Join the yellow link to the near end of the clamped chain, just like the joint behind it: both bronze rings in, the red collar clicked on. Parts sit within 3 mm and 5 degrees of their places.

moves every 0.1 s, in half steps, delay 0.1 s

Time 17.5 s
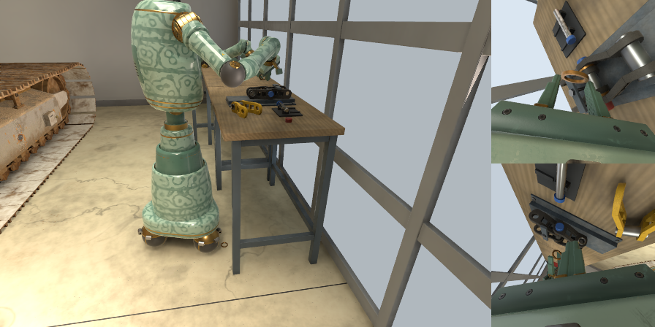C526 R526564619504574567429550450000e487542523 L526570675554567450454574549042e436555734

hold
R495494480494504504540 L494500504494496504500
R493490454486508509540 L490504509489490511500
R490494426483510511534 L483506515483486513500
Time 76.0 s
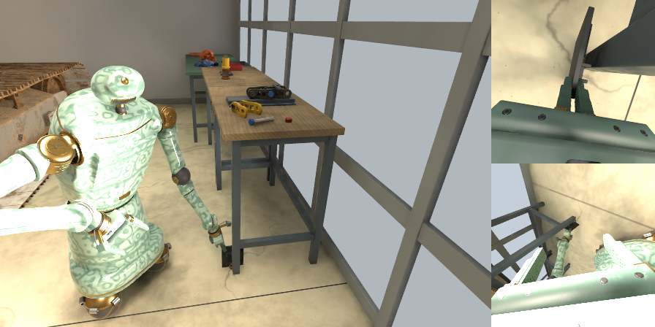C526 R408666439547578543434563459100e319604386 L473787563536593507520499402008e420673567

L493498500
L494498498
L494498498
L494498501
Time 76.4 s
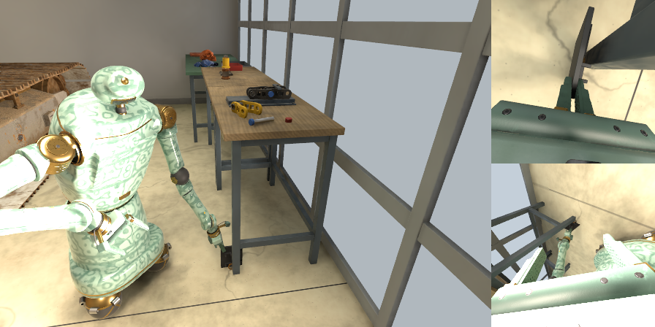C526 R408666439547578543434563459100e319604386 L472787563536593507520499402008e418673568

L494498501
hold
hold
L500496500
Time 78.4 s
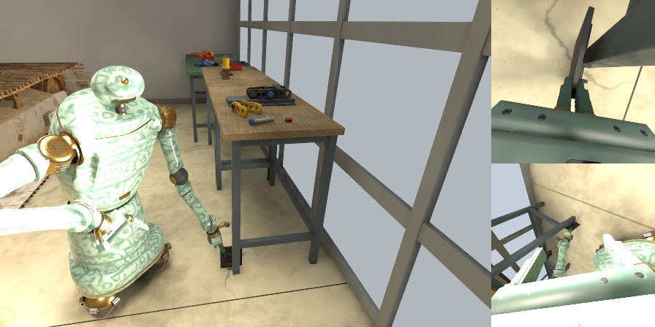C526 R408666439547578543434563459100e319604386 L472787561536593506520499402008e417673568

L499492502
L500492503500500497500
L500492503
L500494500498500499500
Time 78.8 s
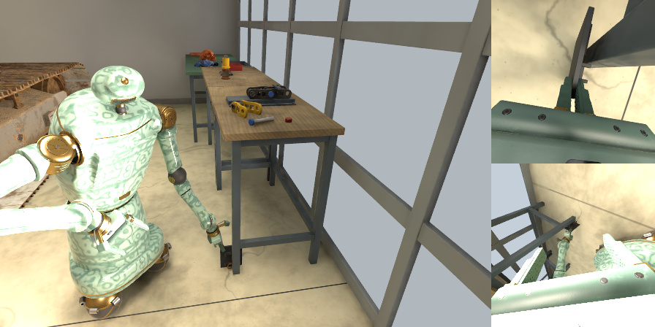C526 R408666439547578543434563459100e319604386 L472785562537593506520498402008e415673570

L500496500
hold
hold
hold
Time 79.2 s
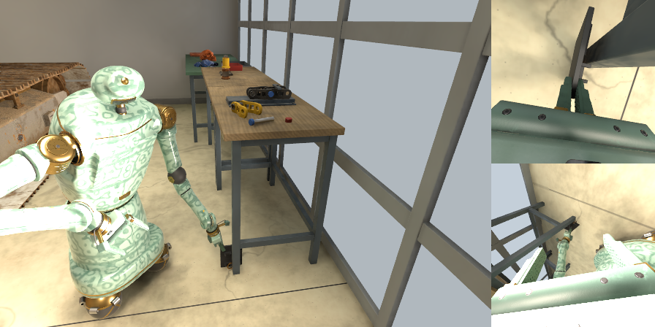C526 R408666439547578543434563459100e319604386 L472785562536593505520498402008e415673570

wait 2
L499494502498500499500
L496492505497500498500
L496492509497500498500
L496490509497500498500
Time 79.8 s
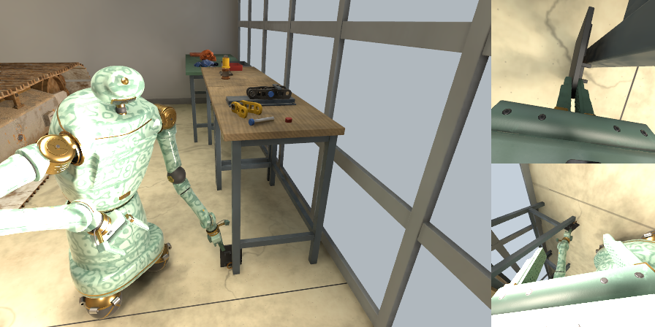C526 R408666439547578543434563459100e319604386 L471785562537593504520496402008e413673572

L496490509495500496500
L496490509494500498500
L496490509496500499500
L496490509497500498500
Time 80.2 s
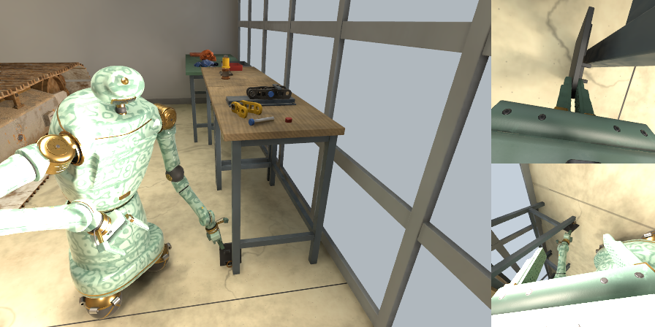C526 R408666439547577543434563459100e319604386 L470783564537593501520493402008e410673577

L495490511495500496500
L494490508494500498500
L495490506494500498500
L496490509
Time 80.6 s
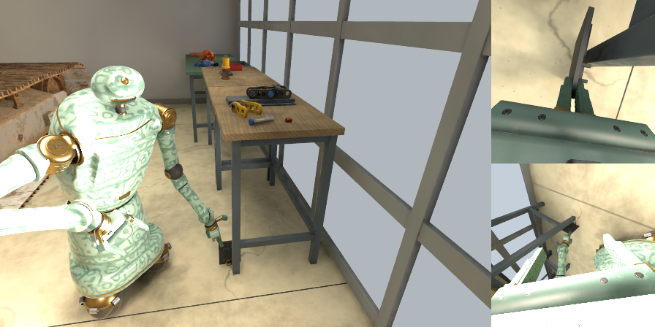C526 R408666439547577543434563459100e319604386 L469782566538593498520490403008e408672580

L496490509495500496500
L493488510494500498500
L493486510494500498500
L492482507492502497500
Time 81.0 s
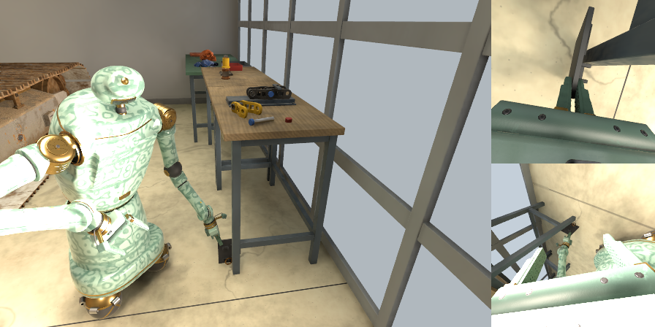C526 R408666439547577543434563459100e319604386 L468779568539592494519485403008e406671586

L488478503491504496500
L486474502490504497500
L484470498490504497500
L484468501490504497500
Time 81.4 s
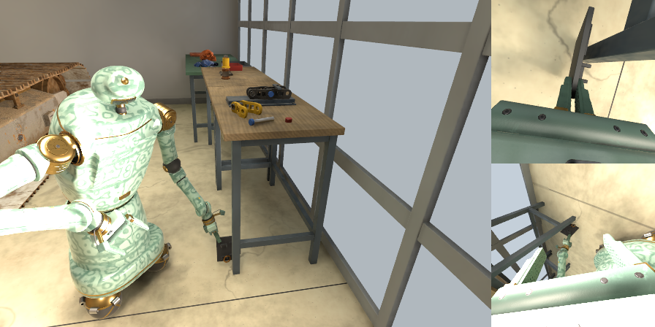C526 R408666439547577543434563459100e319604386 L465775568540591487517479404008e402668594

L482470501488504496500
L483470500487506498500
L483470500488506496500
L483468500490504497500
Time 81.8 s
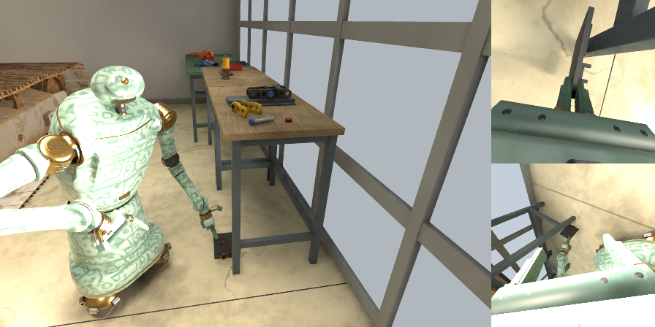C526 R408666439547577543434563459100e319604386 L461769568540589477513470405008e400663603

L483468500490504497500
L483468500487506498500
L481468499488506496500
L480464497490506497500
